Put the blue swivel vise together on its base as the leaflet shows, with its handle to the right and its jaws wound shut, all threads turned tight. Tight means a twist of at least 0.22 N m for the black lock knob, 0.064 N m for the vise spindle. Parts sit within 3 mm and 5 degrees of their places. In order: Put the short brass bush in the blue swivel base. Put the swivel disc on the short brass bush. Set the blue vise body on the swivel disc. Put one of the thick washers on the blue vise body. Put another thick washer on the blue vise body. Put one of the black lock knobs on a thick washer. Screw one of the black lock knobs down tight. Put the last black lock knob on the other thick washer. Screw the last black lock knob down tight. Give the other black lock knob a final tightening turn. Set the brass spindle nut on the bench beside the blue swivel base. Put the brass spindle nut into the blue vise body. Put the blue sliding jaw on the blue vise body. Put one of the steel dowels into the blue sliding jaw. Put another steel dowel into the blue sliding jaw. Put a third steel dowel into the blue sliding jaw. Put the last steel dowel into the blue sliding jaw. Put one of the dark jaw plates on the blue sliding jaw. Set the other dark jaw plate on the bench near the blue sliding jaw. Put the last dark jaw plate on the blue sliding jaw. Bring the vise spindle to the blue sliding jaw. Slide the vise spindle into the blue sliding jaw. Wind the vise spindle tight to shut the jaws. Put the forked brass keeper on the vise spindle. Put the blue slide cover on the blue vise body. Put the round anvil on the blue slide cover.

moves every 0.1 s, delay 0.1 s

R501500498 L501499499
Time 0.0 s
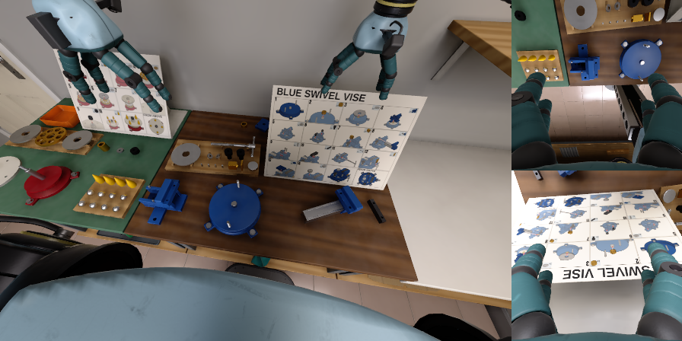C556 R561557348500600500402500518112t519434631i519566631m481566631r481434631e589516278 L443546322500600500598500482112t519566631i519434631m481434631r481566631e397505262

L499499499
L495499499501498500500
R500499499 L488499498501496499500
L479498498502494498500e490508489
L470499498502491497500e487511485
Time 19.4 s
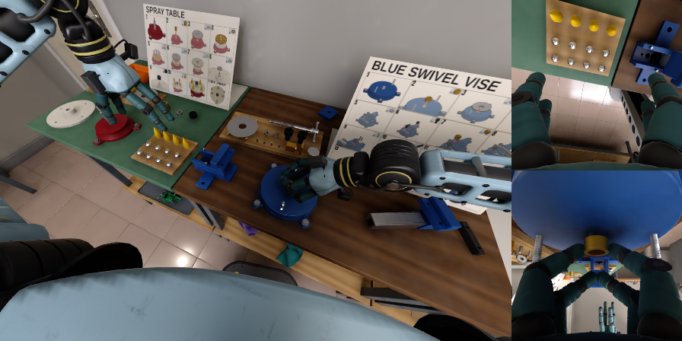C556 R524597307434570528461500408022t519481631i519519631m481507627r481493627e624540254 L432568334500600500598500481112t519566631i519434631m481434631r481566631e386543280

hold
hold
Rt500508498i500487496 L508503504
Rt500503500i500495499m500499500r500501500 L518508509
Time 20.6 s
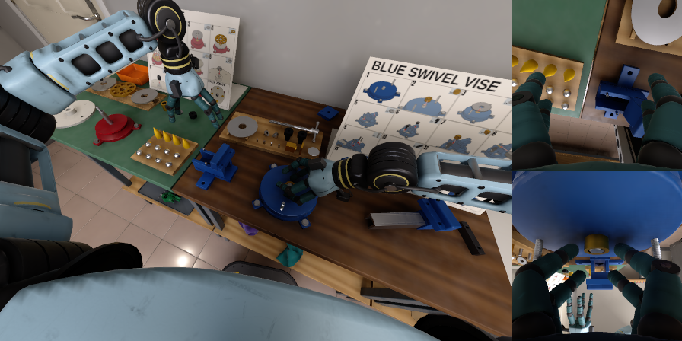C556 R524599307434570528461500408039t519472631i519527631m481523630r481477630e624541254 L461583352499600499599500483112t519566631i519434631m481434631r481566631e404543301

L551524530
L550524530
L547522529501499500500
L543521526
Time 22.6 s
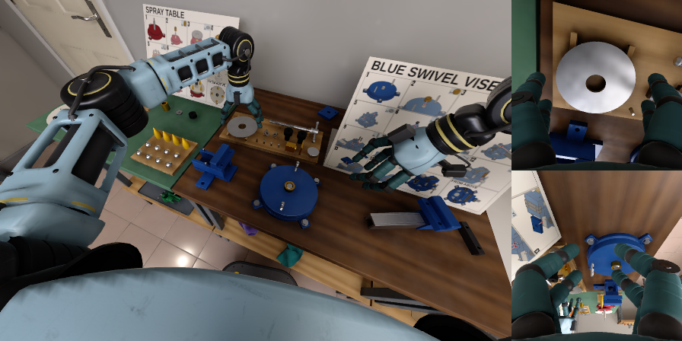C556 R567580304465593515461500408039t519473631i519527631m481526631r481474631e629539234 L490600370500600500599500486112t519566631i519434631m481434631r481566631e437548315

R560481496493500483500
R559481496493500483500
R557481495493500483500
R553482496493500484500e498490502
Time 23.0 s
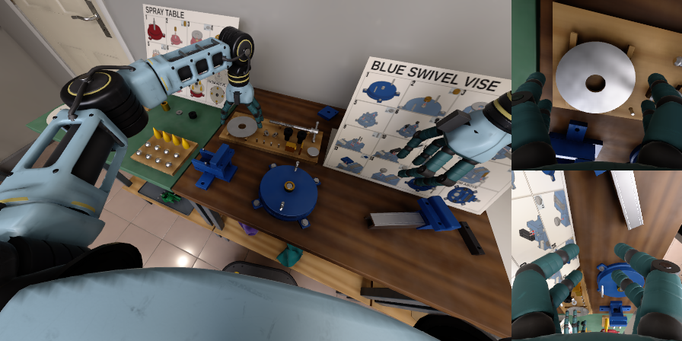C556 R589574302484598507461500408039t519473631i519527631m481526631r481474631e629539232 L490600370500600500599500486112t519566631i519434631m481434631r481566631e437548315

R543485496494500487500e498492504
R531489497496500490500e499495502
R518494498e499497503
hold
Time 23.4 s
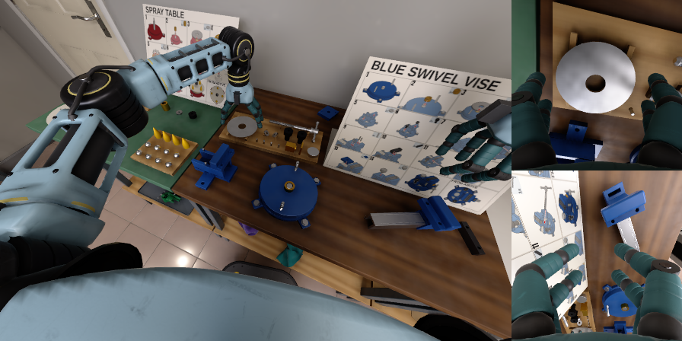C556 R604569301498600501461500408039t519473631i519527631m481526631r481474631e629537232 L490599370500600500599500486112t519566631i519434631m481434631r481566631e437548315

hold
hold
R499499499500500499500
hold
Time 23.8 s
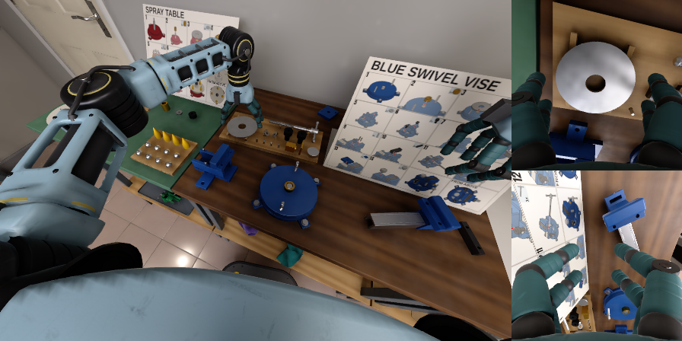C556 R605569301499600500461500408039t519473631i519527631m481526631r481474631e629537232 L490600370500600500599500486112t519566631i519434631m481434631r481566631e437548315

hold
R498499499 L498499499
L497500500
R498499499
hold
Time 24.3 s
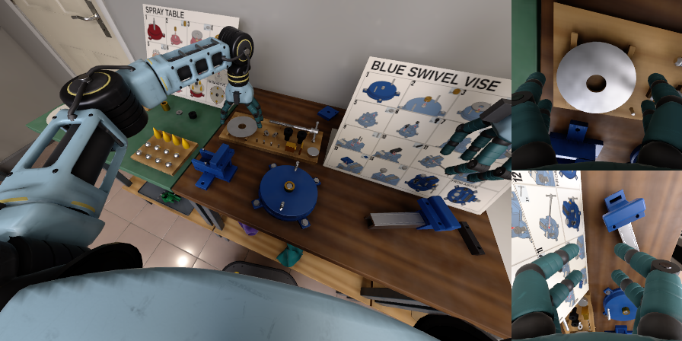C556 R605569301500600500461500408039t519473631i519527631m481526631r481474631e629537232 L490600370500600500599500486112t519566631i519434631m481434631r481566631e437548315

hold
hold
L499506498
L499513498
L499517499
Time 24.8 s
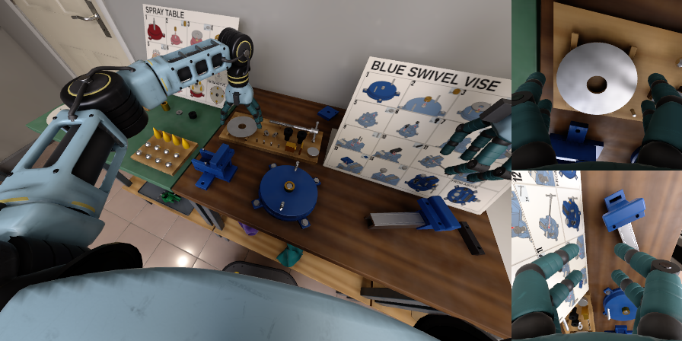C556 R605569301500600500461500408039t519473631i519527631m481526631r481474631e629537232 L490601370500600500599500486112t519566631i519434631m481434631r481566631e437548315

L499517499
L499511499
hold
hold
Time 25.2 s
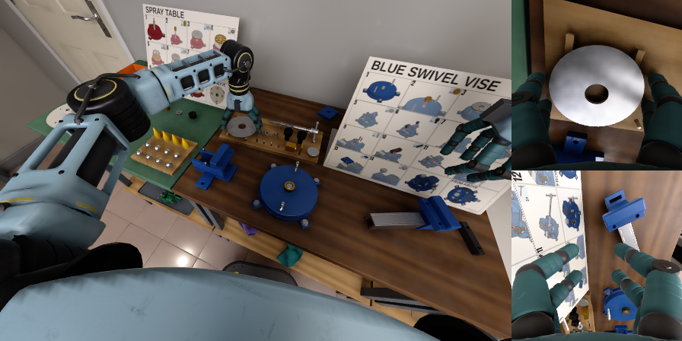C556 R605569301500600500461500408039t519473631i519527631m481526631r481474631e629537232 L490606370500600500599500486112t519566631i519434631m481434631r481566631e437550315

L499500499t500495500i500505500m500505500r500495500
hold
Lt500495500i500505500m500505500r500495500
Lt500495500i500505500m500505500r500495500
Lt500499500i500501500m500501500r500499500
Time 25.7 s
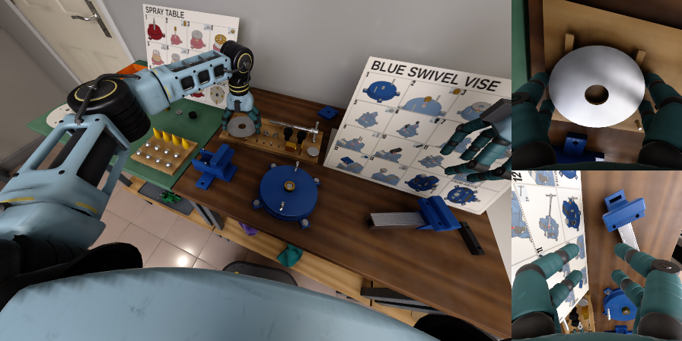C556 R605569301500600500461500408039t519473631i519527631m481526631r481474631e629537232 L490607370500600500599500486106t519561631i519439631m481439631r481561631e437551315

Lt500488502i500518503m500519503r500482503
Lt500477503i500536502m500537502r500464502
Lt500471502i500544500m500545500r500456500
L499498498t500474502i500539500m500541500r500461500
L500490496t499477502i500535501m500537501r500465501
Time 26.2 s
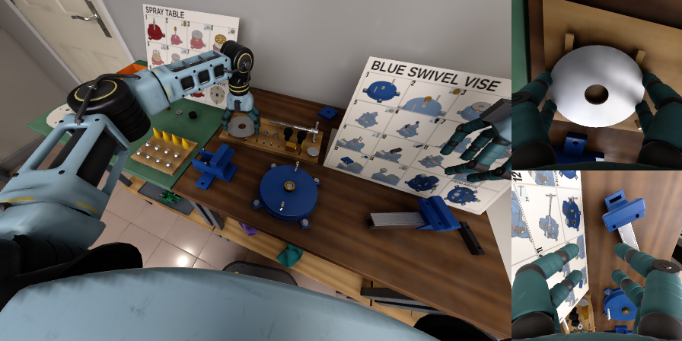C556 R605569301500600500461500408039t519473631i519527631m481526631r481474631e629537232 L490606370500600500599500486097t519557632i519444632m481442632r481557632e437551315

L503482492t499480502i500532501m500534501r500468501
L511477477499499500500t499481502i500530502m500531502r500471502
L520478462498499500500t499482502i500528502m500530502r500472502
L526480451497500500500t499483502i500527502m500529502r500473502
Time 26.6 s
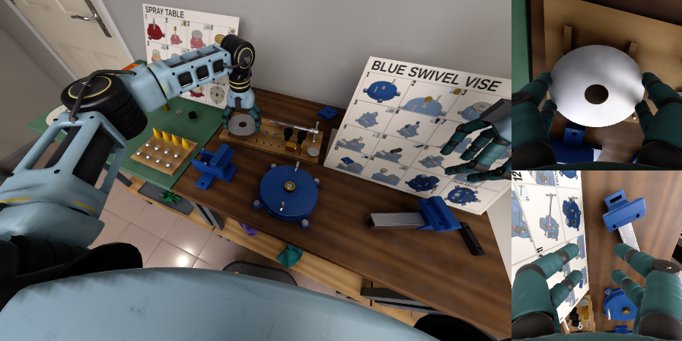C556 R605569301500600500461500408039t519473631i519527631m481526631r481474631e629536232 L491603368500600500599500486097t519557632i519443632m481442632r481557632e436549314

L529481447496500500500i500526502m500528502r500474502
L529483444496500500500r500475502
L530483444496500500500
L530483444496500500500t499484502i500525502m500527502
